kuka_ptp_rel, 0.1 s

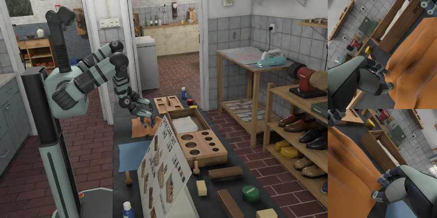R joints 120 -3 43 123 57 33 34, 452 -64 51, 10 -1 -100, 99 -7 10, 24, tips 13 21 105, 18 57 105, 3 58 105, -10 58 102. L joints 122 14 34 126 38 41 4, 468 117 50, 10 -1 -99, -99 8 -10, 24, tips 12 -21 104, 18 -58 105, 3 -58 105, -11 -58 102. Torso joints 703. Base. Camera 344 -1447 728, 14 91 -39, 98 -18 -8

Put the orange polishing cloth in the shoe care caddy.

R: PTP_REL {A1 0.01, A2 0.02, A3 -0.01, A4 0.05, A5 0.01, A6 0.04, A7 0.03}
R: GRIP(24.0)
L: PTP_REL {A1 0.15, A2 0.03, A3 0.02, A4 0.22, A5 0.12, A6 0.02, A7 0.15}
